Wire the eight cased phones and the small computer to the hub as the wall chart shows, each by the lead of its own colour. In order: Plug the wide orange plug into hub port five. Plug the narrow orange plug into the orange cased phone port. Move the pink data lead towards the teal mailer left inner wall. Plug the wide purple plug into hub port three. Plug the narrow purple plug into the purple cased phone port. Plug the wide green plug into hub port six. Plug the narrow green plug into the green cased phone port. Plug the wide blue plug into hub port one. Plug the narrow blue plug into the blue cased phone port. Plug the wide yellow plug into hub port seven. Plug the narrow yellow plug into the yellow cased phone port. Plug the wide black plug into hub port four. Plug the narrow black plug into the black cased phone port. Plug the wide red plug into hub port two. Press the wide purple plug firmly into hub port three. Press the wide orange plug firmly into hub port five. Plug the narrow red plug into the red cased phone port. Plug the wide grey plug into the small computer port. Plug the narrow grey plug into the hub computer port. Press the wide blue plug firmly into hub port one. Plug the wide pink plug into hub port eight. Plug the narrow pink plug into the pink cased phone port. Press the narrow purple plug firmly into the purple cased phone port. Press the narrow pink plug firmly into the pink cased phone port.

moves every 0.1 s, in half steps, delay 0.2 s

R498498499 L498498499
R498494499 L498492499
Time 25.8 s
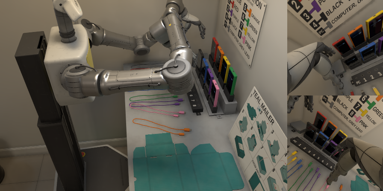C541 R537697535500600500599500515104t509490633i525612635m507613635r489613631e522648444 L560697602500600500401500484104t509510633i525388635m506387635r489387631e484715614

R498482499e500486500 L498480499e500482500
R496464499e500470500 L496464499e500466500
R496450499e500458500 L496450499e503454499
R496448499e500458500 L496448499e504452499
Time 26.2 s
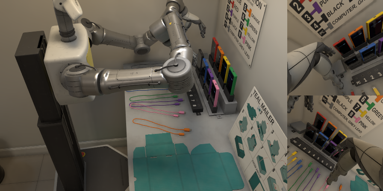C541 R537693535500600500599500515104t509490633i525612635m507613635r489613631e522645444 L560693602500600500401500484104t509510633i525388635m506387635r489387631e485712614

R499450497e500458500 L499450497e503454499
R498456499e500460500 L499456497e500456500
R498456499e500460500 L498456499e500456500
R498458499e500462500 L496456499e500458500
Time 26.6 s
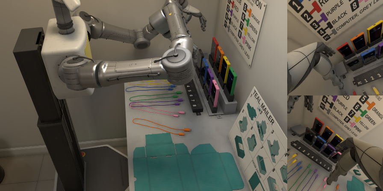C541 R537683535500600500599500515104t509490633i525612635m507613635r489613631e522635444 L560683602500600500401500484104t509510633i525388635m506387635r489387631e485702614

R496458499e500464500 L496458499e500460500
R496468499e502470501 L496468499e496466499
Re502484501 L498484499e494480500
hold
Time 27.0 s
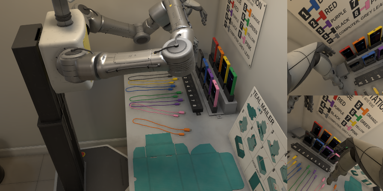C541 R537676535500600500599500515104t509490633i525612635m507613635r489613631e522628444 L560676602500600500401500484104t509510633i525388635m506387635r489387631e485695614

hold
hold
hold
hold
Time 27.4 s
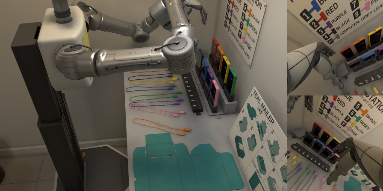C541 R537675535500600500599500515104t509490633i525612635m507613635r489613631e522626444 L560675602500600500401500484104t509510633i525388635m506387635r489387631e484693615

Ri499500500m500495500r500499500
Ri496500500m499469495r499481501
Ri493500500m499443473r499449488
Ri493500499m500444454r500434456
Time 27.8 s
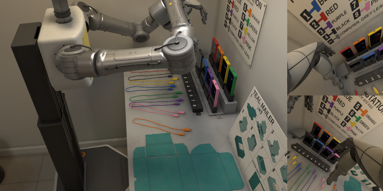C541 R537675535500600500599500515104t509490633i524612635m506609635r489612631e522626444 L560675602500600500401500484104t509510633i525388635m506387635r489387631e484693615

Rm501468453r501452446
Rm501490475r502481458
Rm501497492
Rm500499495r501499493
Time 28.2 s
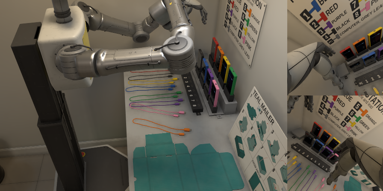C541 R537675535500600500599500515072t509490633i517608636m507548585r489543580e522626444 L560675602500600500401500484104t509510633i525388635m506387635r489387631e484693615

Rr500501495
Li499500500m500505500r500501500
Li496500500m499530495r499519501
Li493500500m499557473r499551488
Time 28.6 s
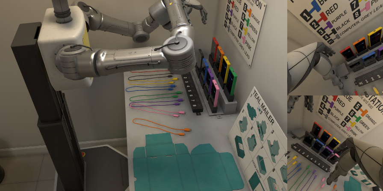C541 R537675535500600500599500515071t509490633i517608636m507547580r489543573e522626444 L560675602500600500401500484104t509510633i525388635m506387635r489387631e484693615

Li493500500m500556454r500566456
Lm501533453r501548446
Lr502519458
Lm501502489
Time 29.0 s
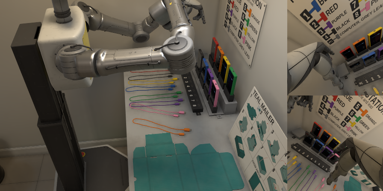C541 R537675535500600500599500515071t509490633i517608636m507547580r489543572e522626444 L560675602500600500401500484074t509510633i517388634m506451592r488455593e484693615

Lm500501496r501501493
Lr500499495
Rt500503501i499502500 Lt500497500i499505501m500500499
R492502497506504506500t501506501i500498500 L496504488499500491500t501494501i500509502
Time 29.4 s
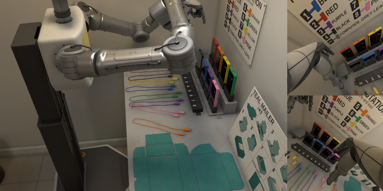C541 R537675535500600500599500515071t509490633i517608636m507547580r489543572e522626444 L560675602500600500401500484074t509510633i517388634m507453580r490458574e484693615

R487510495513510517500t502509501i500494500 L494512475497500478500t502491501i500512501
R478518490522516529500t502511500i500491500 L484526459491502463500t502490500i500512500
R472522488527522539500t502509500i500490500 L476536447486504453500t502489500i500511498
R468524487529524544500t502509498i500490497 L461546453485504446500t502490498i500510495
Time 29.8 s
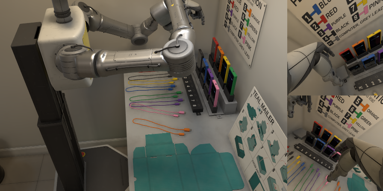C541 R534677535488599510599511509059t510499634i516602636m507547580r489543572e522630441 L559678597515599497402514484057t510501634i516401636m507453580r489457572e479701613

R466524488531526546500t502509495i500490494 L446556465486502442500t502490495i500510492
R465524492530526548500t503510492i500490491 L434568490492500444500t503490491i500509490
R463522492528526548500t503510490i500490491 L427576511498500451500t502490490i500509493
R463520492526526549500t502510493i500490494 L422586524504502457500t502490493i501509496
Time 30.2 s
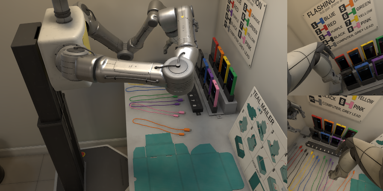C541 R526682533461585535591542497039t513512630i517588630m507547580r489543572e521643431 L551689590552585489415550483037t513487629i517415627m507453580r489457572e452727607

R463520492525528551500t502510496i501490497 L416594524506504464500t502491497i501510499
R465520492525528551500i501491499 L408594517506504470500t501493499i501511500
R463520492523526550500 L399592510505506472500i501505500
R463518490522526552500t501503500i501495500 L391586503504506476500t501497500i501505500
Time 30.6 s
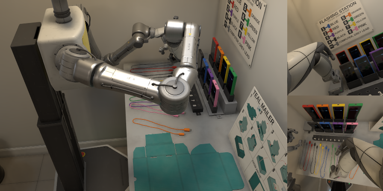C541 R518685533444559558568573491021t515524622i517575624m507547580r489543572e516658422 L535706594572569490431571487020t515476622i517427624m507453580r489457572e410741601

R465516490521526551500t501504500i501495500 L383578496503508480500t501496500
R465514490520526553500 L379568490500508481500t501496500i500502500
R467514491518524553500t501505500 L375558489499506483500t501495500
R470514490517524555500t501505500 L370548485498504487500t500499500i500501500
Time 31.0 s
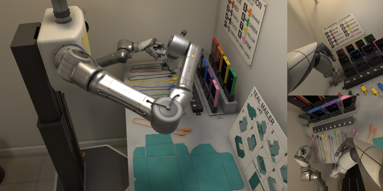C541 R511687532441527576535594494014t516528622i518569624m507547580r489543572e509672414 L511721594582556488443582492013t516471622i518431624m507453580r489457572e373737593

R471512486517524555500t500505499i500495498r500500499 L367538480496504488500t500492498i501509497m500500498r500500498
R472512484515524554500t500501500i499500500 L368532478496504488500t501498500i500501500m499500500r500500499
R474512485515524556500t500501500 L369528476497504490500i499498500m500500501
R475510485515524556500i500502501 L379524478496504494500m500500501r500500501
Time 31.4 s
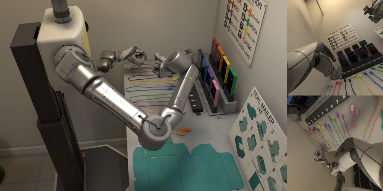C541 R505689529452495588495600503008t517533622i518566623m507547580r489543571e498686407 L484729590587548485451587492005t517466621i519436622m507453579r489456570e344722586

R479510482515524556500 L390522482497502497500
R481512481512522557500 L414520486
R482512479512520557500 L436516489498502499500
R482514477513520555500 L464510494
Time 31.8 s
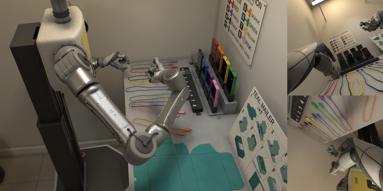C541 R502690526475471592457589516008t517533622i518568624m507547580r489543571e484698401 L462733585588545484453588491008t517467622i518431623m507453580r489456571e326706582

R484514478513522555500
R485516476512522557500
R488516475514520558500
R487518470514518558500
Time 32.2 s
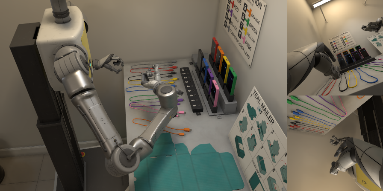C541 R500692521501460591432567530008t517533622i518568624m507547580r489543571e472706398 L458734584588545483453588491008t517467622i518431623m507453580r489456571e324703582

R488518468514518558500
R489520469514518558500
R489522469515518556500
R488524466515518556500
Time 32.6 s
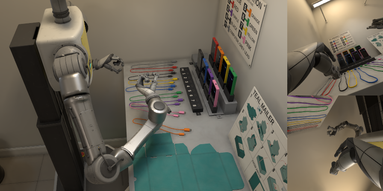C541 R499697513535459584415524547008t517533622i518568624m507547580r489543571e448715394 L458735584588545483453588491008t517467622i518431623m507453580r489456571e324703582

R487526464515518556500
R487528464517518556500
R488528462517516556500
R486530461519516555500
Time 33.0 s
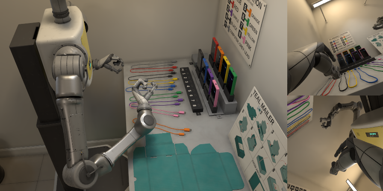C541 R498702506557469576419489557008t517533622i518568624m507547580r489543571e433718393 L458735584588545483453588491008t517467622i518431623m507453580r489456571e324703582

R486532459519516555500
R484532459521516556500
R483532458522518554500
R478534459524518553500
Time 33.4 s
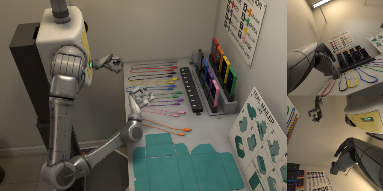C541 R496711496576490564442446561008t517533622i518568624m507547580r489543571e407718394 L457735584588545483453588491008t517467622i518431623m507453580r489456571e324703582

R478534459524518553500
R476534458527518551500
R474534457528518550500
R472536457529518550500
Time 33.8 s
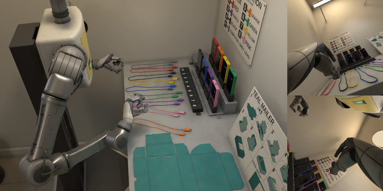C541 R492718487583508555471422556008t517533622i518568624m507547580r489543571e392716398 L457735584588545483453588491008t517467622i518431623m507453580r489456571e324703582

R470534458529518550500
R468532457532520549500e417466533
R467532459533522545500
R468530464531520540500
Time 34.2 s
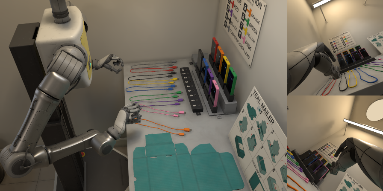C541 R486726477583528548509408538008t517533622i518568624m507547580r489543571e373710404 L457735584588545483453588491008t517467622i518431623m507453580r489456571e324703582

R469526468528518537500
R473520474524516529500
R479516480518512521500
R489510488511508512500
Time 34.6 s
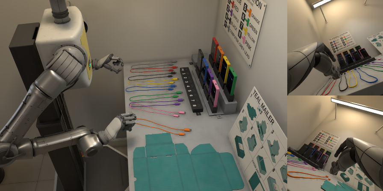C541 R478733470579542545540409514008t517533622i518568624m507547580r489543571e358703411 L457734584588545483453588491008t517467622i518431623m507453580r489456571e324703582

R499504496504504506500
hold
hold
hold
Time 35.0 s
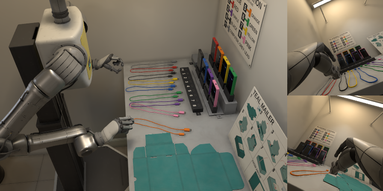C541 R476735467578545544547412505008t517533622i518568624m507547580r489543571e353700415 L457735584588545483453588491008t517467622i518431623m507453580r489456571e324703582

hold
hold
R504500501 L504502501
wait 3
E494496
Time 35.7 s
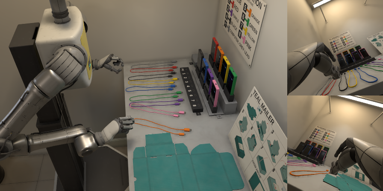C541 R476735467578545544547412505008t517533622i518568624m507547580r489543571e353700415 L457735585588545483453588491008t517467622i518431623m507453580r489456571e324703582

E474481
E444460
E420442
E414438
E431451
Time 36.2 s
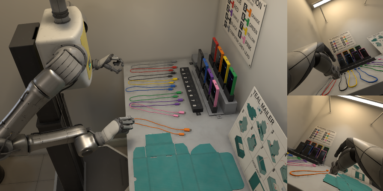C541 R476735467578545544547412505008t517533622i518568624m507547580r489543571e353700415 L457735585588545483453588491008t517467622i518431623m507453580r489456571e324703582

hold
hold
hold
hold
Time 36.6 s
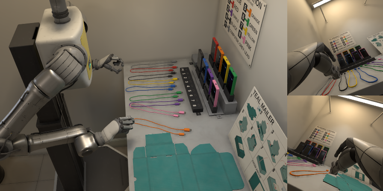C541 R476735467578545544547412505008t517533622i518568624m507547580r489543571e353700415 L457735584588545483453588491008t517467622i518431623m507453580r489456571e324703582

hold
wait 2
R508496503495492494500
R514494505489482487500
R524496504482470478500
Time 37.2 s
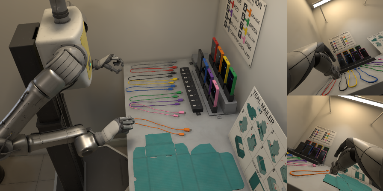C541 R476734468578544544547412506008t517533622i518568624m507547580r489543571e354700414 L457735585588545483453588491008t517467622i518431623m507453580r489456571e324703582

R530496503477462472500
R532496503475458470500
R533498505475456468500
R535498505475456468500
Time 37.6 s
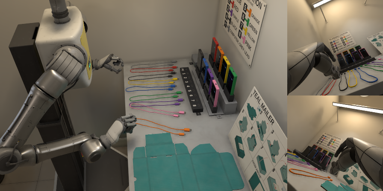C541 R481733469574538556527408527008t517533622i518568624m507547580r489543571e374700394 L457735584588545483453588491008t517467622i518431623m507453580r489456571e324703582

R537498505473456470500
R537498505473454470500
R537498507473454470500
R537498507473454470500
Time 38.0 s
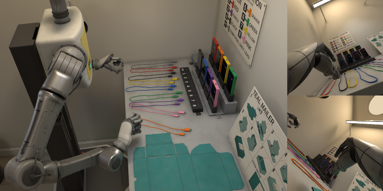C541 R488733470562535571494413548008t517533622i518568624m507547580r489543571e402696378 L458735584588545483453588491008t517467622i518431623m507453580r489456571e324703582

R537498507473454470500
R539500507473456470500
R539504509473456470500
R539506510471454470500
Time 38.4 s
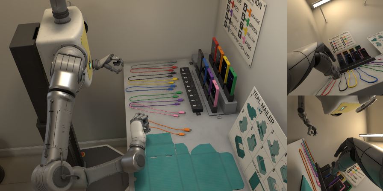C541 R494732472546537581462426555008t517533622i518568624m507547580r489543571e422691373 L458735584588545483453588491008t517467622i518431623m507453580r489456571e324703582

R537508511471454470500
R537508511469454473500
R535508513469454473500
R535506513469454473500
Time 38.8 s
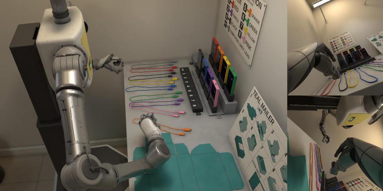C541 R501734473528545585430449550008t517533622i518568624m507547580r489543571e446686373 L458735584588545483453588491008t517467622i518431623m507453580r489456571e324703582

R535506513468454475500
R533504513466456475500
R531504513466456475500
R531504513466456475500
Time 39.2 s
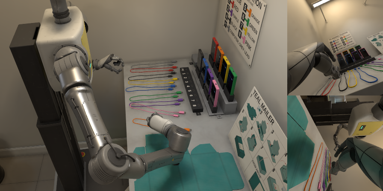C541 R509737475509561578407477529008t517533622i518568624m507547580r489543571e472681381 L458735584588545483453588491008t517467622i518431623m507453580r489456571e324703582

R531504511466456475500
R529504511463456473500
R529504509463458473500
R527502510463458473500
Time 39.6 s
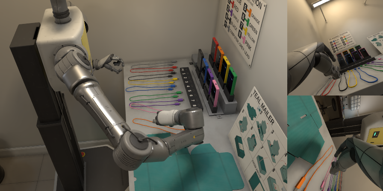C541 R515739477500576565400497504008t517533622i518568624m507547580r489543571e485677389 L458735584588545483453588491008t517467622i518431623m507453580r489456571e324703582

R527502510463460473500
R527504510463460473500
R525506510463458473500
R523506510463458473500
